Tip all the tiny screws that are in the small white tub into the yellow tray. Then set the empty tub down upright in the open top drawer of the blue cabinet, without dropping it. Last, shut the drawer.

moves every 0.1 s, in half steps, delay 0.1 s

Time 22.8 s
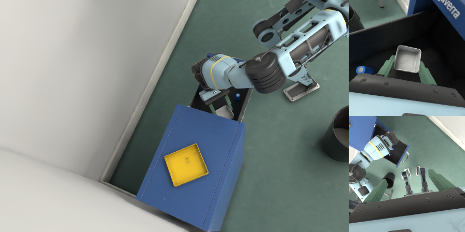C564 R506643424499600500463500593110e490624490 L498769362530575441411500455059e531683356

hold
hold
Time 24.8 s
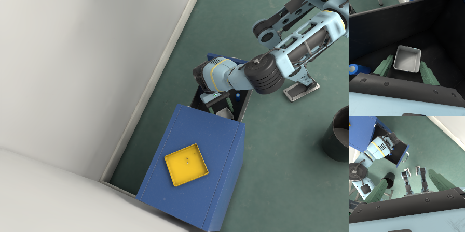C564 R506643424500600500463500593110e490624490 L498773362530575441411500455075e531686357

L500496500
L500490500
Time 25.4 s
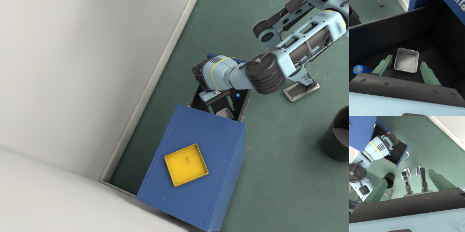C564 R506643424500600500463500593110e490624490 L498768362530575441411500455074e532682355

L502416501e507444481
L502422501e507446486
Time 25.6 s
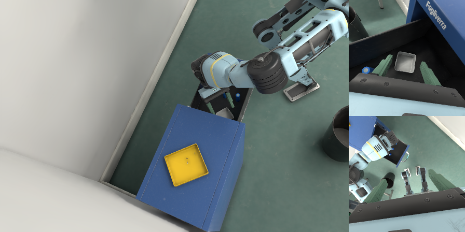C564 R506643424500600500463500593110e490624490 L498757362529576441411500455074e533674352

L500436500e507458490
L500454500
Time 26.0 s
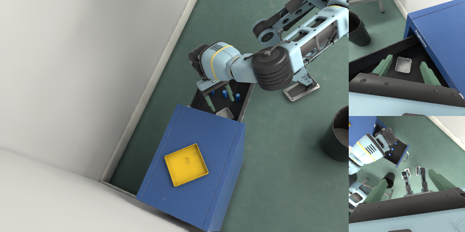C564 R506643424499600500463500593110e490624490 L498745362529576441411500455074e534668350

hold
hold
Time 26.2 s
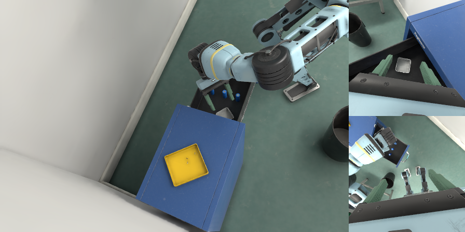C564 R506643424500600500463500593110e490624490 L498744362529575441411500455074e534667350

L504500511502504501495
L507498521504508500500
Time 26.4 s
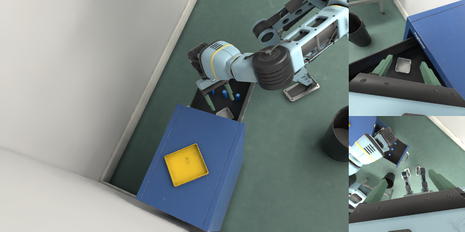C564 R506643424500600500463500593110e490624490 L498744362529575441411500455074e534667350

L511494537509514500495
L515494552513522500500
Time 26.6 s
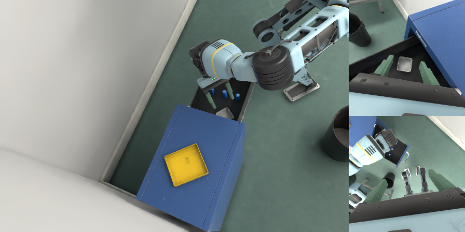C564 R506643424500600500463500593110e490624490 L499744365528576442409501458069e534667350

L520492568518528500495
L524492579520530501500
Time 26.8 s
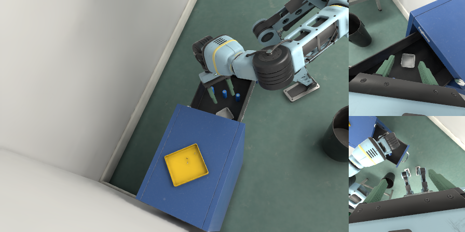C564 R506643424500600500463500593110e490624490 L501743372521580444405503468060e535666349

L524492583520532501495e494488508
L524492583521534499500e492488512
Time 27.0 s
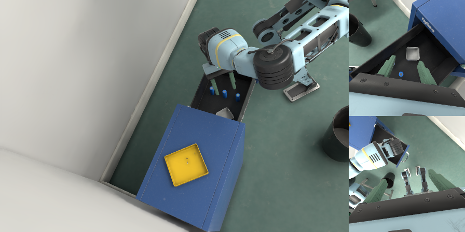C564 R506643424500600500463500593110e490624490 L503742379516583447403504476060e534666350

L524490583521534499495e491492513
L525490581520532501500
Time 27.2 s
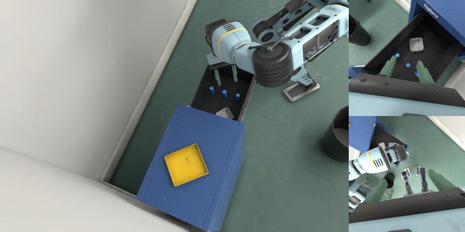C564 R506643424500600500463500593110e490624490 L505741388510587452401505490055e533664351

L525492584521532499495
L525492584521532499500
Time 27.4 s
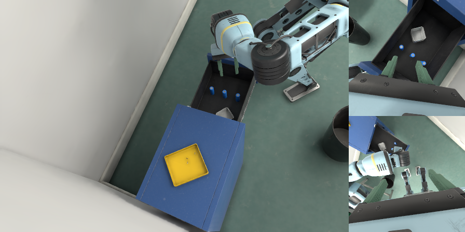C564 R506643424500600500463500593110e490624490 L508740399502591459400505505045e532664353

L527494585521532499495
L526498582520532501500
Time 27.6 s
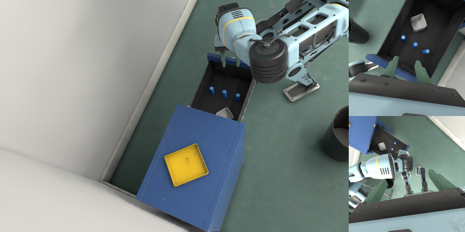C564 R506643424500600500463500593110e490624490 L510739406499593465401504515045e531664355

L523508571518528500495e486508524
L518520558514522498500
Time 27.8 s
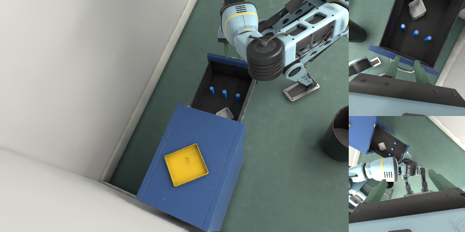C564 R506643424500600500463500593110e490624490 L513739415495596472404502527040e529665357

L511536537509516500495
L505548516506510501500
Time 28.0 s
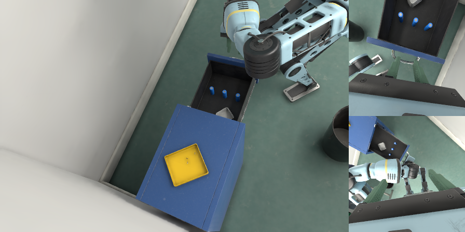C564 R506643424499600500463500593110e490624490 L515741422493597478406501535035e528666360

L498546499503504499495
L494538486
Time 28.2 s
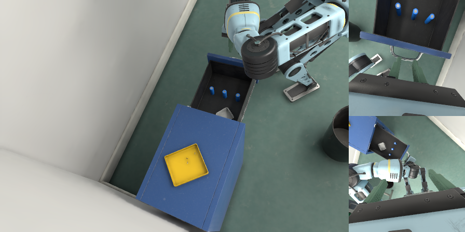C564 R506643424500600500463500593110e490624490 L516746424491598480408500539030e527670361

L489524477500500500495
L487512471
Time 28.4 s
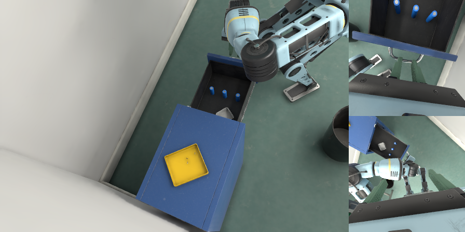C564 R506643424500600500463500593110e490624490 L515750422492598480408500539025e527673360

L484504465502500501495
L481500457
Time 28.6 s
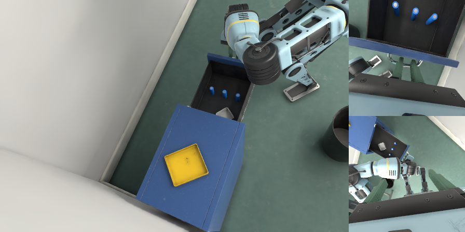C564 R506643424500600500463500593110e490624490 L513752419492598481408500540015e530673356

L475500443497500501495
L471500432
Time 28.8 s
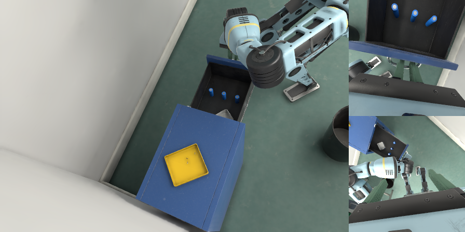C564 R506643424499600500463500593110e490624490 L512752415492598482408500540015e531673354

L467500426500498500497e534482454
L465498422
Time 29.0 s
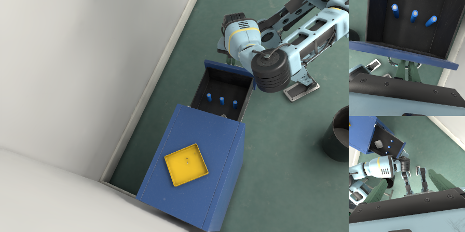C564 R506643424500600500463500593110e490624490 L508752407492598481408500540004e536671347

L464498420500500500497
L466498421
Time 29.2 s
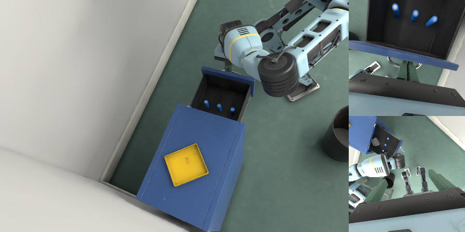C564 R506643424500600500463500593110e490624490 L506752400492598481408500539003e538670344

L466498421
L466498421
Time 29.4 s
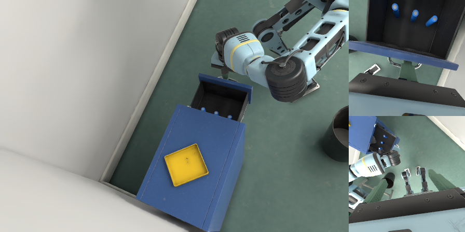C564 R506643424500600500463500593110e490624490 L502752392492598482408500540000e543669340

L466498421
L467498423
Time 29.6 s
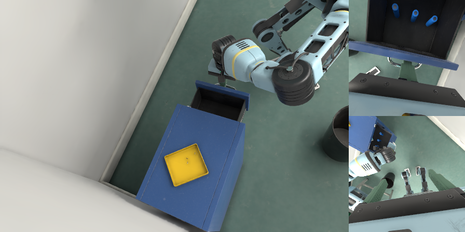C564 R506643424500600500463500593110e490624490 L498752384492598482408499540000e547669337

L467498426e521492484
L470498429
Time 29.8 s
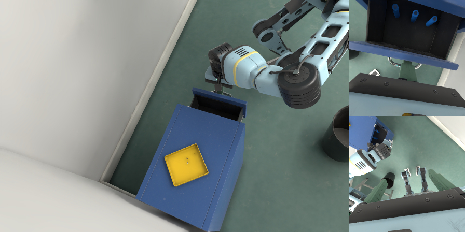C564 R506643424499600500463500593110e490624490 L495752376491598482408499540000e550669334

L473498438
L477500446498498499500
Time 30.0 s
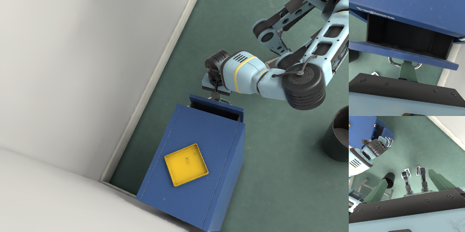C564 R506643424499600500463500593110e490624490 L491752366491598482408499540000e553668332

L482500460
L486500469
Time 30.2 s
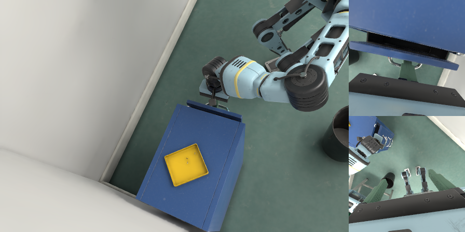C564 R506643424499600500463500593110e490624490 L489752362492598481408500539000e553668332

L490500479
L495500487
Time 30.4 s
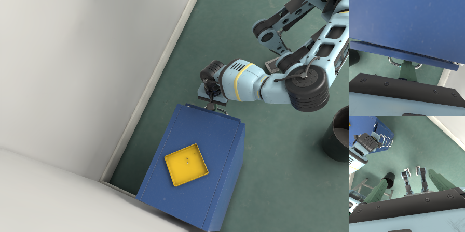C564 R506643424500600500463500593110e490624490 L488752359492598481408500539000e553669332

L498500495
hold
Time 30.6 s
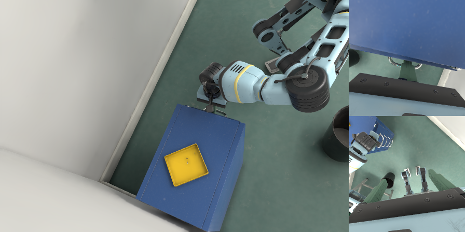C564 R506643424500600500463500593110e490624490 L487752357492598481408500539000e554669332

hold
hold
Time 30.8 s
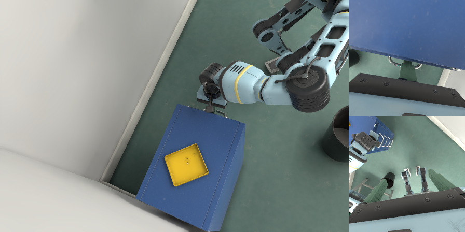C564 R506643424500600500463500593110e490624490 L487752357492598481408500539000e554669332

L498500499
L496500494
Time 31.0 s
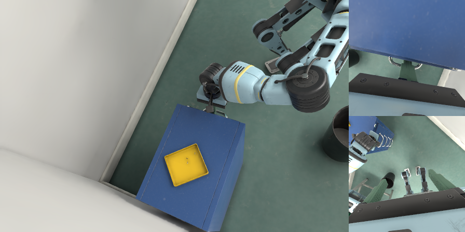C564 R506643424500600500463500593110e490624490 L487752357492598481408500539000e554669332

L495500491
L495500488
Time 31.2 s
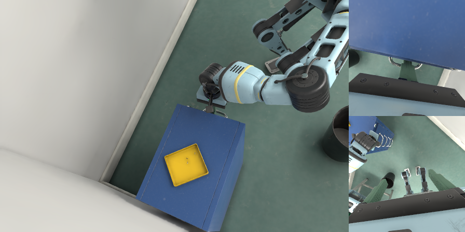C564 R506643424499600500463500593110e490624490 L487752356492598481408500539000e554669331

L496500489
L495500491
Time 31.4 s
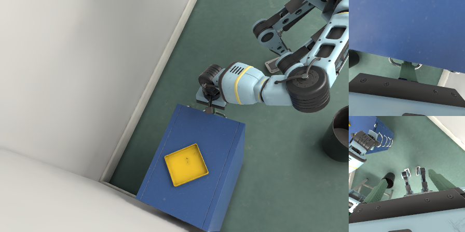C564 R506643424500600500463500593110e490624490 L486752355492598481408500539000e554669331

L495500491
L495500488
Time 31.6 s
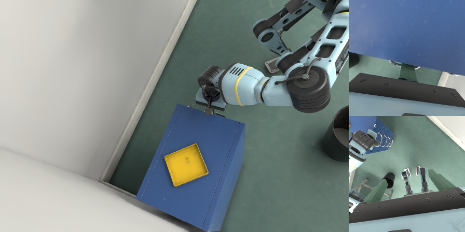C564 R506643424499600500463500593110e490624490 L486751354492598481408500539000e554669331

L492500485
L490500479
